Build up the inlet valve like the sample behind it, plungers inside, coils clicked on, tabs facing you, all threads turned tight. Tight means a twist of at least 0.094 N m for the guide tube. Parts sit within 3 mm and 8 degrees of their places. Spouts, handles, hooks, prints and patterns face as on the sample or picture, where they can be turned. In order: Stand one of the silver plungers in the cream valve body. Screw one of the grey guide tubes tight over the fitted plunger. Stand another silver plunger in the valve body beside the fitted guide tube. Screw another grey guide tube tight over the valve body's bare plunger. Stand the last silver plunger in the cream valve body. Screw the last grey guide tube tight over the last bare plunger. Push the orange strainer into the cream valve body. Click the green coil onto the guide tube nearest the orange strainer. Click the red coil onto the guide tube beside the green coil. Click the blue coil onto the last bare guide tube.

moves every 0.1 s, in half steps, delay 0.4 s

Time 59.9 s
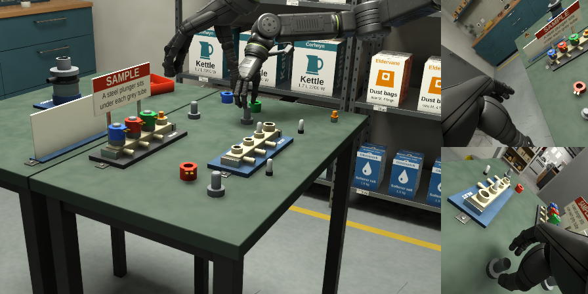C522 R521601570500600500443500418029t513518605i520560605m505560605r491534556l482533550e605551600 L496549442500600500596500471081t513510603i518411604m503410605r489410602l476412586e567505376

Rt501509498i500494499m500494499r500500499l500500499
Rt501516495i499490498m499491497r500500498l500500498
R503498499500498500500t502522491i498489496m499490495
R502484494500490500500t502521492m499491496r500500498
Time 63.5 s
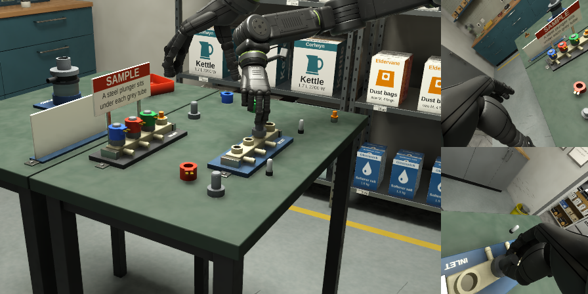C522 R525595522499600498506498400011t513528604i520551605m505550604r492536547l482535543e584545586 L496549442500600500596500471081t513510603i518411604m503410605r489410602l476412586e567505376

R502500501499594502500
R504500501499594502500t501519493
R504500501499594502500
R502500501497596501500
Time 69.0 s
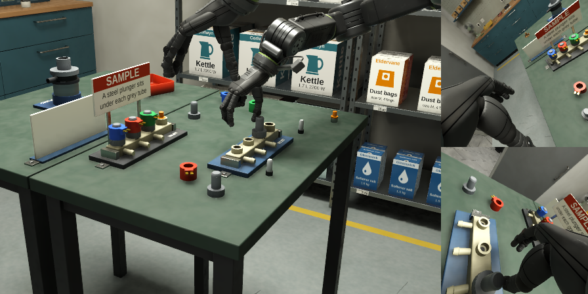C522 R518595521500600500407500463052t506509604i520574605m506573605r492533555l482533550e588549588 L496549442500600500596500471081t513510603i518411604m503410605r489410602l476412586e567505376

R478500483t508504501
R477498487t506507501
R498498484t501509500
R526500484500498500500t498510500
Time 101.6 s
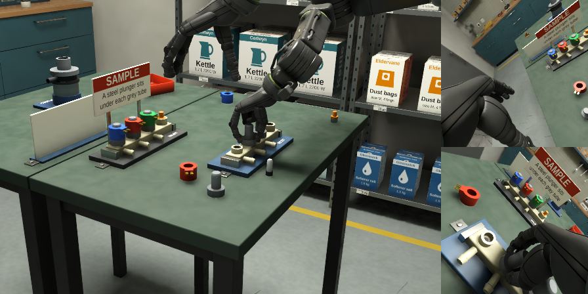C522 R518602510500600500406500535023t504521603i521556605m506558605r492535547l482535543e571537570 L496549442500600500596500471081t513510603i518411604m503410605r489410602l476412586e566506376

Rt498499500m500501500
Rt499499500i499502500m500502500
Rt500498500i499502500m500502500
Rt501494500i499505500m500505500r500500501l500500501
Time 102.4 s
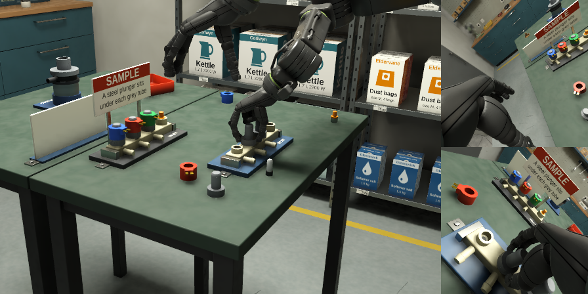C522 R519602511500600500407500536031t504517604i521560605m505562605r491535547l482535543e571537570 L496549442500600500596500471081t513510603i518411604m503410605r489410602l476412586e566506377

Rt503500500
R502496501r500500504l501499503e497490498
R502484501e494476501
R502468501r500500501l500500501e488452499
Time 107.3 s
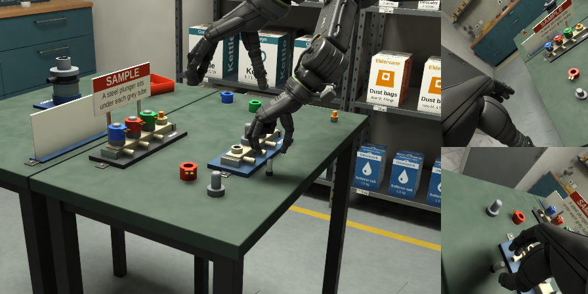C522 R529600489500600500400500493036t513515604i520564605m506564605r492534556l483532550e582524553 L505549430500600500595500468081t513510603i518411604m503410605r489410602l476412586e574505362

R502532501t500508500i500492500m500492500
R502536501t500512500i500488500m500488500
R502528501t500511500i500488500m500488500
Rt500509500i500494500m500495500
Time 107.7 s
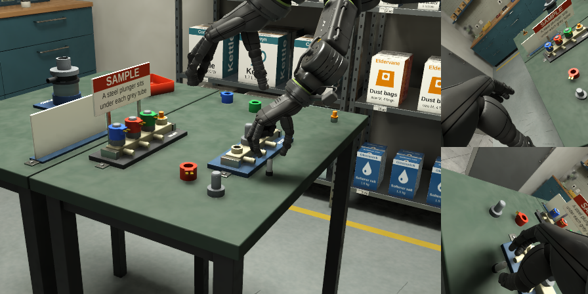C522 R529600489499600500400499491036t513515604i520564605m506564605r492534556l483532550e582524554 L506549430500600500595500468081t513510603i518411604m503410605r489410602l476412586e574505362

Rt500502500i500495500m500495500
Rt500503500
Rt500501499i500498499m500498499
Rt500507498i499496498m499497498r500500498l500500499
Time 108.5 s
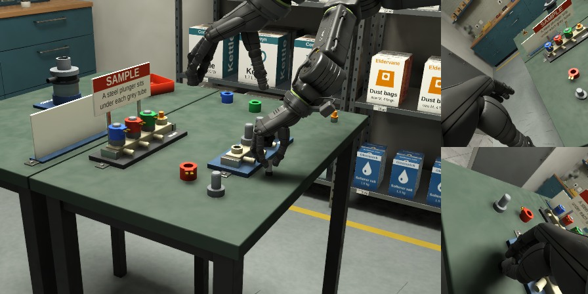C522 R529606489500600499400500491008t513529604i520549605m506549605r492534556l483532550e582528553 L506549430500600500595500468081t513510603i518411604m503410605r489410602l476412586e574505362

R480452515500512500500t501512496i498493498m500493497r500500498e496470499
R464454524500514500500r500500498l500500498e495470497
R452456532500514500500e495468497
R440460539500514500500t501512496r500500498l500500498
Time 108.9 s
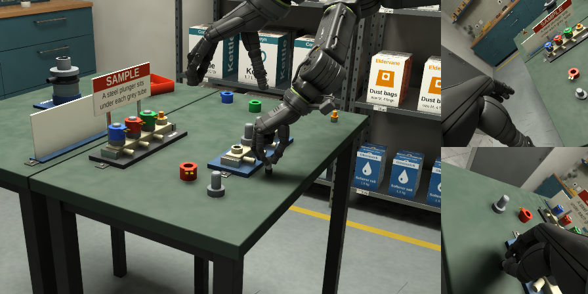C522 R528603489500600499400500493004t513531604i520547605m505548605r492534553l483533548e582526553 L505549430500600500595500468081t513510603i518411604m503410605r489410602l476412586e574505362

R435464543500514500500t501510496i499494498m500494497r500500498
R441476540500514500500t500509497i499495498m500495498l500501498
R454488532502512501500t500508497i499496498m500496498r500501498
R472496520t500507498
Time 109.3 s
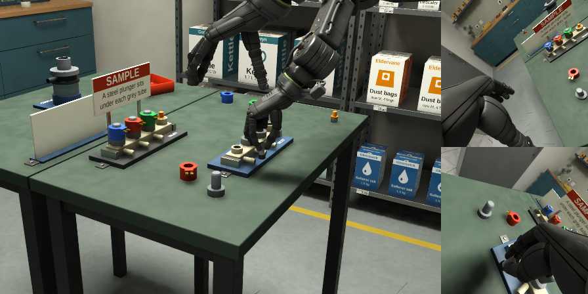C522 R522596492500600499400500500004t513531604i520547605m505548605r492534551l482533546e581521553 L506549430500600500595500468081t513510603i518411604m503410605r489410602l476412586e574505362

Rl500501499
Rt501510496i499495498m500495497r500501499
Rt501513495i499494498m500494497
Rl500501500
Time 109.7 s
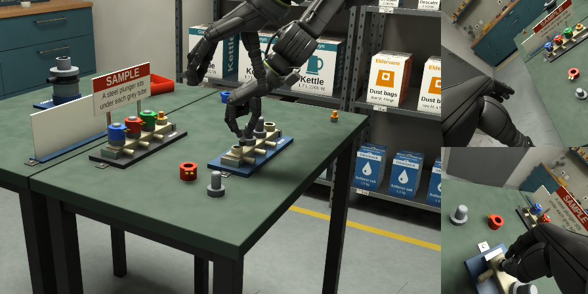C522 R513593498501600500400501507004t513531604i520547605m505548605r492534548l482533544e581521552 L505549430500600500595500468081t513510603i518411604m503410605r489410602l476412586e574506362

Rm500493497r499501499
R503500502499502502500
R506500502500502510500
R509502501500500517500
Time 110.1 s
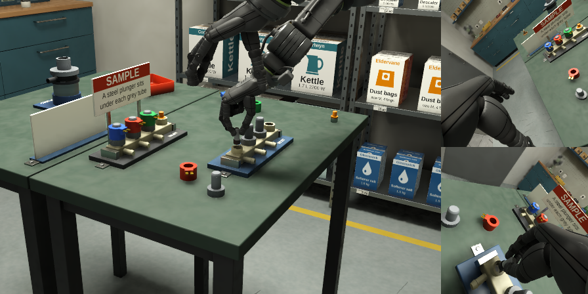C522 R512593499500600500400500508004t513531604i520547605m505548605r492535547l482534543e581521552 L506549430500600500595500468081t513510603i518411604m503410605r489410602l476412586e574506362

R514502500500500524500
R514504500501500527500t501512496
R513504499
R507508500501500513500
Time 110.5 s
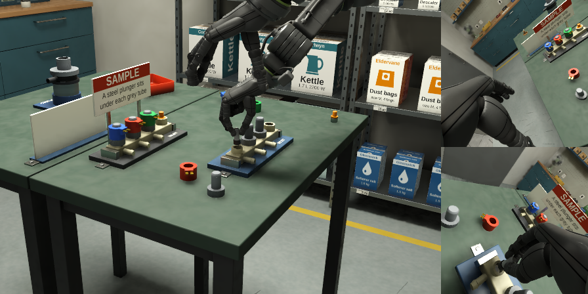C522 R512593499498600500400498509004t513531604i520547605m506548605r491536547l482535543e581522553 L505549430500600500595500468081t513510603i518411604m503410605r489410602l476412586e574506362

R503510499501500503500
R500514500500500493500e497500491
R496518502498500484500e492496483
R493518503497500479500
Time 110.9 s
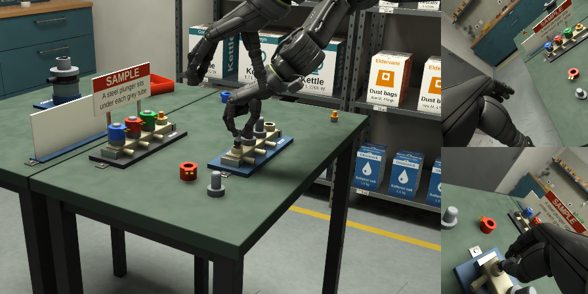C522 R513594499485599501401485508004t513531604i520547605m506548605r491536547l482535543e582524555 L506549430500600500595500468081t513510603i518411604m503410605r489410602l476412586e574506362

R496514502498500482500
Rt501511496i499495498
hold
hold
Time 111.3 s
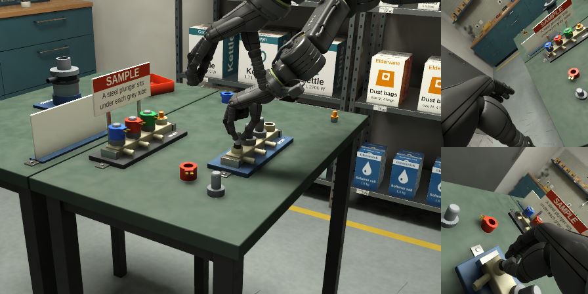C522 R513597499489599501401489508004t513531604i520547605m506548605r491536547l482535543e581524553 L505549430500600500595500468081t513510603i518411604m503410605r489410602l476412586e574505362

hold
R502500501
Rt501509497i499496499m499494497
Rt500503499i500499499m500498499
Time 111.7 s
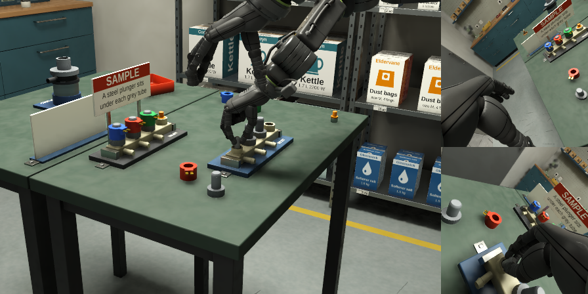C522 R512598499496600500400496509004t513531604i520547605m506548605r491536547l482535543e581524552 L506549430500600500595500468081t513510603i518411604m503410605r489410602l476412586e574505362

R502498501t500499500i500501500m500501500
R503496502t500499500i500501500m500502500
R503492502t500498500i500502500m500502500
R503480502t500498500i500503500m500503500
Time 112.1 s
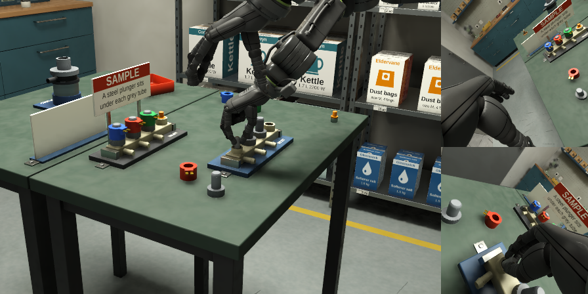C522 R512598499496600500400496509004t513531604i520547605m505548605r491536547l482535543e581524551 L506549430500600500595500468081t513510603i518411604m503410605r489410602l476412586e574505362

R501468498500498500500t500494500i500507500m500506500r500499501l500500501
R497468486500488500500t500489500i500512500m500511500l500500502
R491478467501478498500t500484500i500516500m500515500r500498505l501498504
R483492440499466497500r500499504l501497504
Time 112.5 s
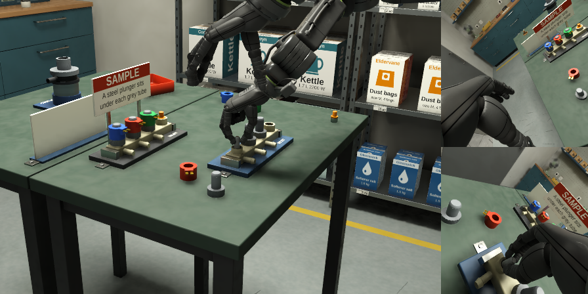C522 R512597499496600500400496509009t513528604i520549605m506551605r491536547l482535543e581523552 L505549430500600500595500468081t513510603i518411604m503410605r489410602l476412586e574505362

R472500416499458497500l501498504e479506438
R466506397499452497500r500501503l500500503
R463508388501450498500r500501503e479538406
R463510390500448500500r500500502l500500502e488560410
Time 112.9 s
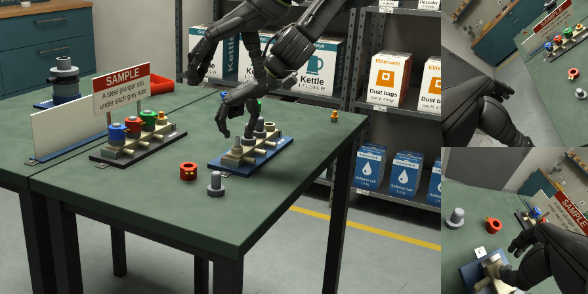C522 R511593495497600500400497499038t513514604i520564605m506565605r491534551l482533546e580521550 L506549430500600500595500468081t513510603i518411604m503410605r489410602l476412586e574505362

R468512401500450500500r500500501e496572410
R475516423498454499500r500500501e503570420
R484518446498460499500r500500501e505560431
R492514468500472500500e505542453
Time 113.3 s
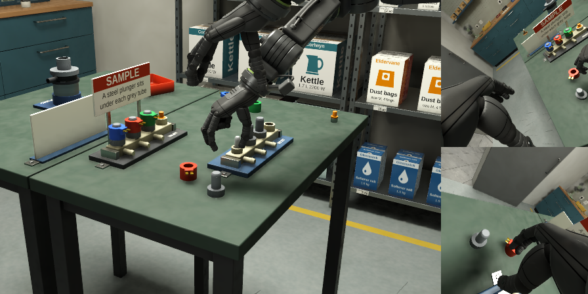C522 R505595478499600500404499473043t513511604i520567605m506567605r491535554l482533549e577526537 L505549429500600500595500468081t513510603i518411604m503410605r489410602l476412586e574505362

R497508486r500499501
hold
R503500499
hold
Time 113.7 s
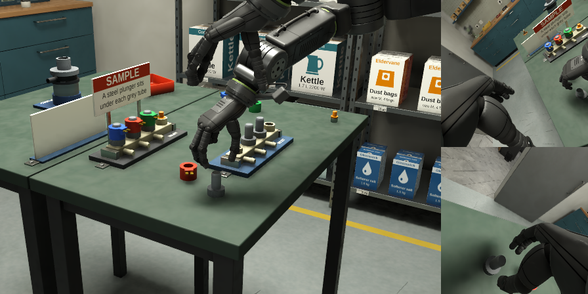C522 R501597467500600500412500452043t513511604i520567605m506567605r491534555l482533550e577535526 L505549430500600500595500468081t513510603i518411604m503410605r489410602l476412586e574505362

hold
R504520501t500503500i500497500m500498500
R504538501t500508500i500492500m500492500e510534478
R504542501t500512500i500488500m500488500
R503532502t500511500i500489500m500488500
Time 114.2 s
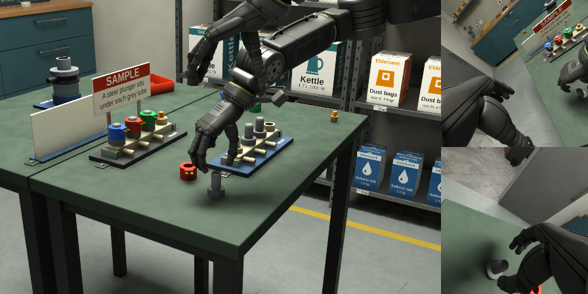C522 R501598467500600500414500450043t513511604i520567605m506567605r491534556l482533550e578536525 L506549430500600500595500468081t513510603i518411604m503410605r489410602l476412586e574505362

Rt500510500i499490500m500490500
R503506502t500507500i499496500m500495500
Rt500502500i500496500m500496500
Rt500501499i500499499m499498499
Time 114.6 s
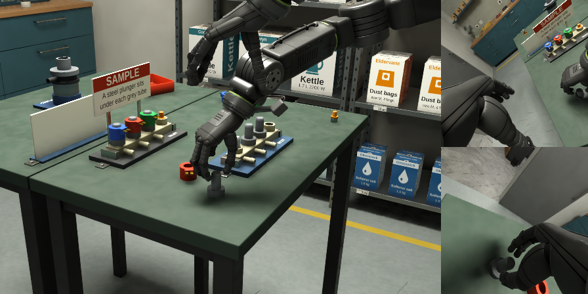C522 R501604466500600500414500450023t513521604i520556605m506556605r491534556l482533550e579541523 L505549430500600500595500468081t513510603i518411604m503410605r489410602l476412586e574505362

Rt501510496i499495498m499494497r500500498l501500498
R504496501500498500500t502519493i498492497m499491496
R505480503500490500500t502520493i498491497r500500497
R507462507500480500500i499490497m500491496l501500498
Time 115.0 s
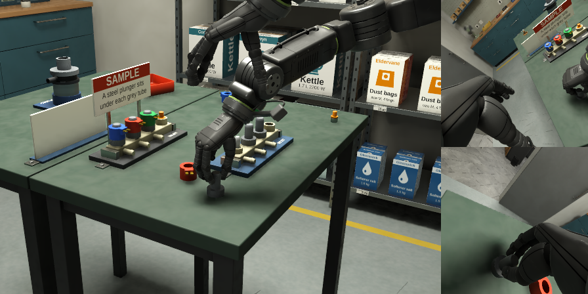C522 R501604467500600500414500450015t513524604i520551605m506552605r491534556l482533550e579541522 L506549430500600500595500468081t513510603i518411604m503410605r489410602l476412586e574505362

R511450522500468500500m500490496r500500498
R518446541500460500500r500500498l501500498
R526444566498456499500r500500498l500500498
R531444586498454499500
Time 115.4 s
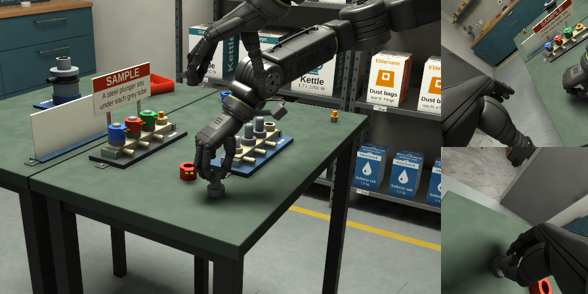C522 R501603467500600500416500446011t513527603i520551605m505551605r491534553l482533548e579541523 L505549430500600500595500468081t513510603i518411604m503410605r489410602l476412586e574505362

R538446601498452499500r500500498l500500498
R540448609499452502500
R539454606499450502500e524490586
R538462598500452500500r500501498l500501499
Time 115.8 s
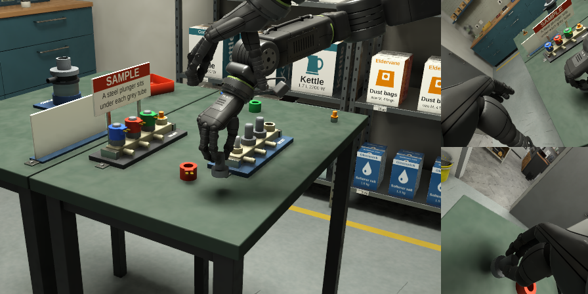C522 R504594475500600500429500429011t513527604i520550605m505550605r492533551l482533546e579539535 L505549430500600500595500468081t513510603i518411604m503410605r489410602l476412586e574505362

R531474579500456500500
R525486560498462499500
R516496537498474499500
hold
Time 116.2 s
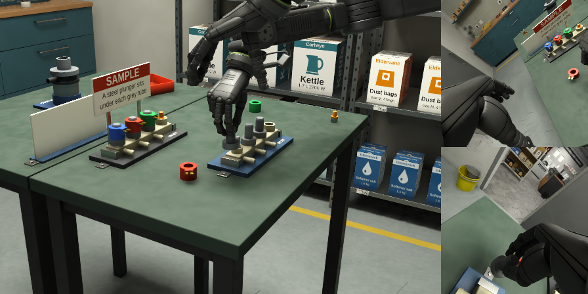C522 R509587491499600500450500413011t513527604i520550605m505550605r492533549l482533544e583537550 L506549430500600500595500468081t513510603i518411604m503410605r489410602l476412586e574505362

hold
R505498503501498498500
hold
hold
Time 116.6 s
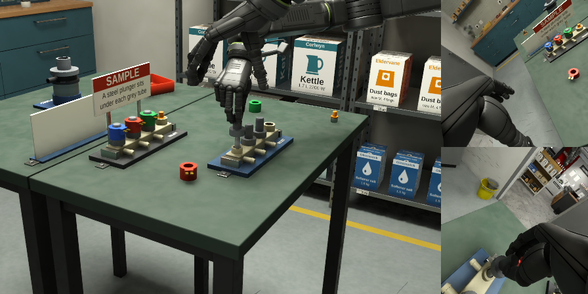C522 R512586498500600499465499406011t513527604i520550605m505550605r492534548l482534544e584538554 L505549430500600500595500468081t513510603i518411604m503410605r489410602l476412586e574505362

hold
R503502502498500503500
R503504502497500505500
R503510502
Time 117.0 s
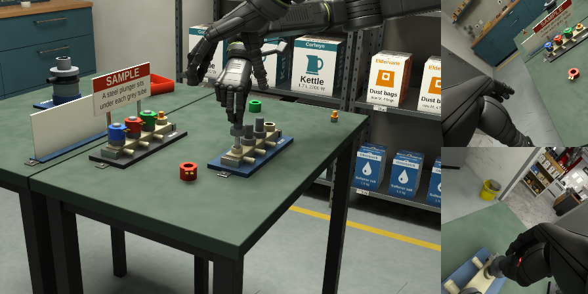C522 R512586499500600500466500406011t513527604i520550605m505550605r492534548l482534544e584537553 L506549430500600500595500468081t513510603i518411604m503410605r489410602l476412586e574505362

R503516502
R502530501
R503542499
R503540499
R504530501
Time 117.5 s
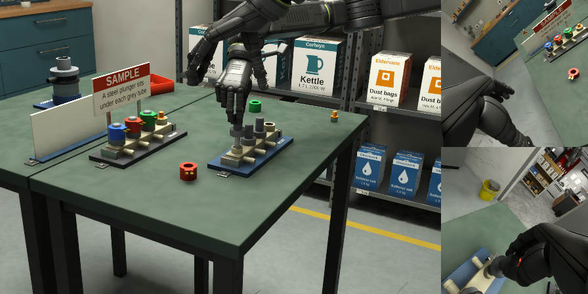C522 R512587499499600498466498406011t513527604i520550605m505550605r492534548l482534544e585539554 L506549430500600500595500468081t513510603i518411604m503410605r489410602l476412586e574505362

R503520502
R503512502499506502500
R502508504502532501500
R503504502502562501500e515490539
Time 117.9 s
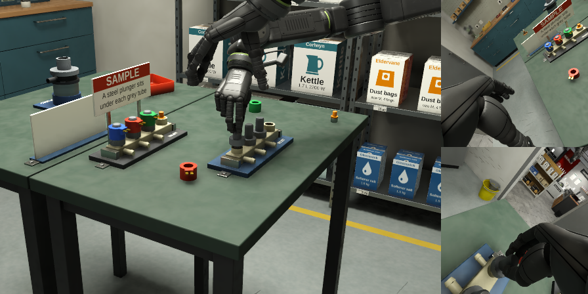C522 R512593499499600498466498406011t513527604i520550605m505550605r492534548l482534544e585542552 L505549430500600500595500468081t513510603i518411604m503410605r489410602l476412586e574505362

R503502502502586501500
R503502502499596502500
R503502502497600501500
R503502502496596502500
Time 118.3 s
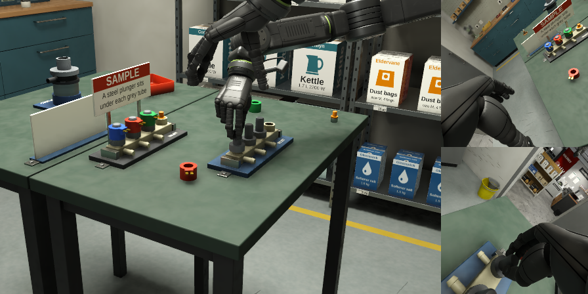C522 R512595499498600499459498409011t513527604i521550605m505550605r492534548l482534544e587542555 L506549430500600500595500468081t513510603i518411604m503410605r489410602l476412586e574505362

R503502502496572502500
hold
R502500501499520502500
hold
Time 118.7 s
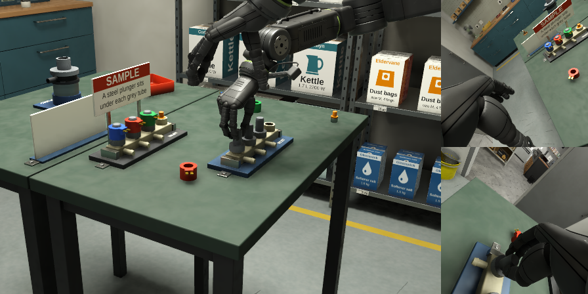C522 R512595499498600501420499440011t513527604i521550605m505550605r492534548l482534544e588540560 L506549429500600500595500468081t513510603i518411604m503410605r489410602l476412586e574505362

hold
hold
hold
Rt501514495i498493497m500493496r500501499l500501499
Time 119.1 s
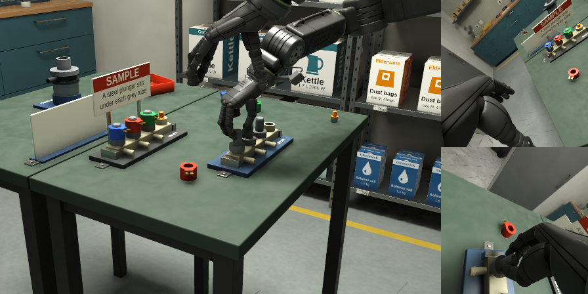C522 R512595499497600500408497462011t513527604i521550605m505550605r492534548l482534544e589541560 L506549430500600500595500468081t513510603i518411604m503410605r489410602l476412586e574505362

R502498501t500505499i499497499m500498499r500501500l500501500
Rt500499500i500501500m500501500r500499500l500500501
R499498502t500499500i500501500r500499500l500499501
R496498499499500497500t500499500i500502500m500502500l500499500
R494498498499500494500t500498500i500503500m500502500
R491496496t500495500i500507500m500507500r500500501l500500501
R488498497t500489499i500512500m500512500r500500503l501499502
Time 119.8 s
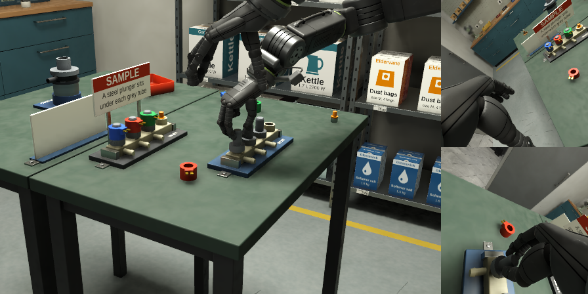C522 R512595499497600500407497463014t513524604i520551605m505552605r492534548l482534544e589540560 L505549430500600500595500468081t513510603i518411604m503410605r489410602l476412586e574505362

R487498494t500483499i500516500m500517500r500499503l501499504
R486498493t500480499i500516500m500516500r500500505
R486496493t500489500
R484494492t500498500l500500501
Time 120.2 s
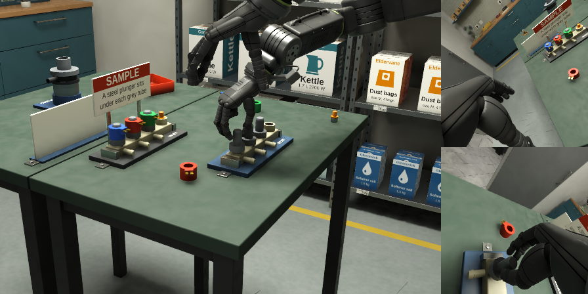C522 R510595498500600500407500463028t513518604i520558605m506558605r492534549l482533545e587540558 L506549430500600500595500468081t513510603i518411604m503410605r489410602l476412586e574505362

R486496485t500503501r500500502l500500502
R489498481
R489498478
R483498479t501505500
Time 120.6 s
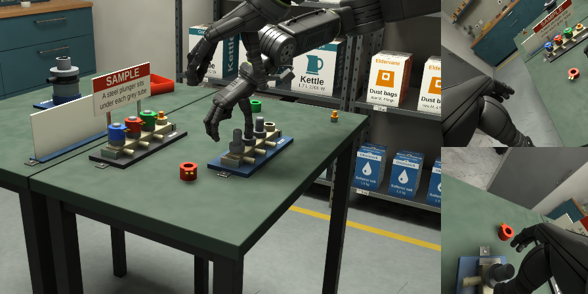C522 R507594497500600500407500463059t513502604i520573605m506573605r492533554l482533548e586540555 L505549430500600500595500468081t513510603i518411604m503410605r489410602l476412586e574505362

R475500488t501508500
R471500497t499510500
R473500511t497509500
R483500522t495507500
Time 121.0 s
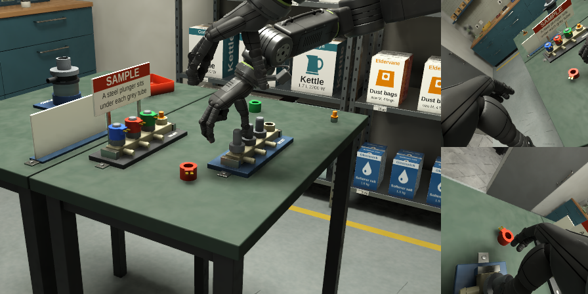C522 R505594494500600500407500463063t514498604i520574605m506574605r492533555l482532550e584540551 L506549430500600500595500468081t513510603i518411604m503410605r489410602l476412586e574505362

R497498529t495503500
R511498529t496500500e505494521
R523498523
R532500514t498496500
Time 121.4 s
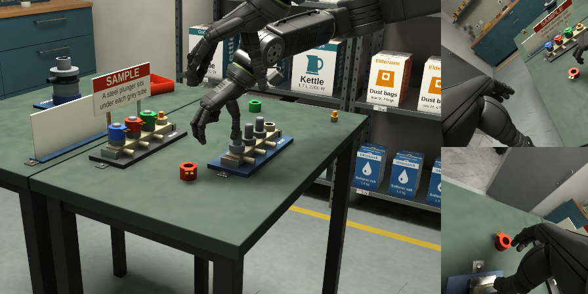C522 R501595494500600500407500463052t514509604i520574605m506574605r492533555l482532550e583539547 L505549429500600500595500468081t513510603i518411604m503410605r489410602l476412586e574505362

R532500502t500493501
R530500491t502491501
R522498481t505491501
R512498472t507493500
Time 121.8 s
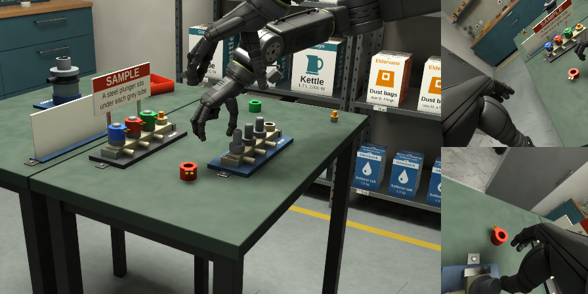C522 R502594498500600500407499463048t509513604i520574605m506574605r492533555l482532550e584539552 L505549430500600500595500468081t513510603i518411604m503410605r489410602l476412586e574505362

R497498472t509496500
R485498473500500500500t509500500
R474498485t507505501
R472498495t503507500
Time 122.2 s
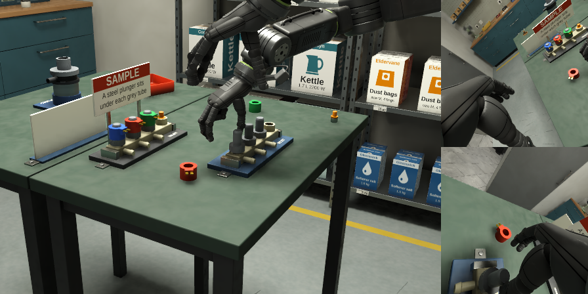C522 R506595496500600500407500463060t507501604i520574605m506574605r492533555l482532550e585539553 L506549430500600500595500468081t513510603i518411604m503410605r489410602l476412586e574505362

R476500510t500508500
R484500520t497508500
R497500529t494505500
R509500530t493502500
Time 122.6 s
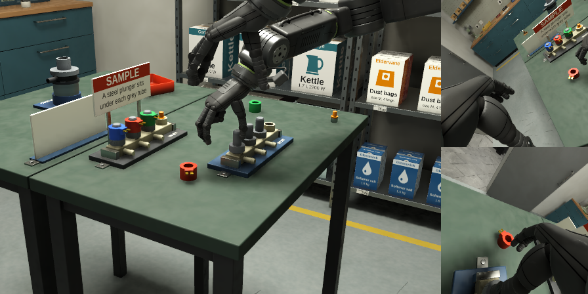C522 R503595493500600500407500463062t518499604i520574605m506574605r492533555l482532550e583539548 L506549429500600500595500468081t513510603i518411604m503410605r489410602l476412586e574505362

R521500526t492499500
R531502519t492495500
R535502505t494491500
R536502493t497488500
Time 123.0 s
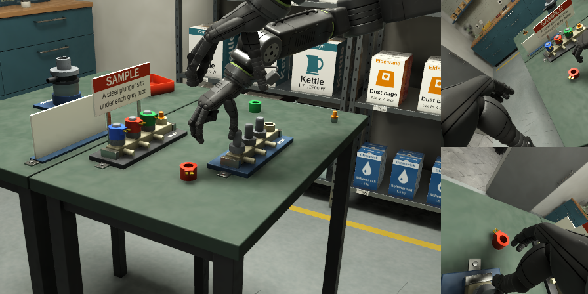C522 R501595496500600500407500463049t518512604i520574605m506574605r492533555l482532550e583539549 L505549429500600500595500468081t513510603i518411604m503410605r489410602l476412586e574505362

R525500481t501488500
R514500473t505490500
R497498472t507494501
R486500474t508499501
